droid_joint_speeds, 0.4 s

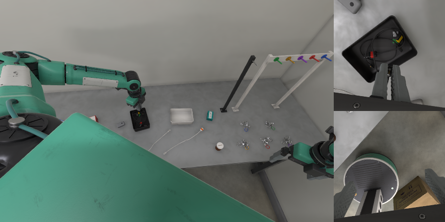R joints 107 59 -129 127 -98 65 -113, 441 -281 268, 0 1 -100, -1 -100 -1, 110. L joints 59 69 -92 105 71 -64 131, 476 416 118, 0 -1 -100, 100 2 0, 7. Torso joints 820. Head 29 55. Camera 118 35 800, 50 28 -82, 48 -88 0

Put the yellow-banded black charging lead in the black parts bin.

[0.01, 0.00, 0.00, 0.00, 0.01, 0.01, 0.00, 0.00, -0.19, -0.02, 0.01, -0.22, -0.02, 0.21, 0.98, 1.00, -0.004, 0.00, 0.00]
